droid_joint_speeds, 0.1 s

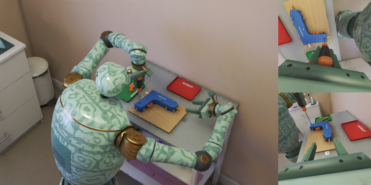R joints 84 45 -53 80 -80 105 -105, 568 -163 119, -25 88 -41, 96 27 -1, 56. L joints 125 24 -71 115 -113 133 126, 405 68 198, 0 0 -100, -98 21 0, 29. Torso joints 149. Base. Camera -445 -1040 1514, 43 56 -70, 79 -61 0

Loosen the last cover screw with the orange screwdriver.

[0.00, 0.00, 0.00, 0.01, 0.00, 0.00, 0.00, 0.49, -0.15, -0.07, 0.17, 0.02, -0.26, 0.30, 1.89, 1.00, 0.000, 0.000, 0.000, 0.00]
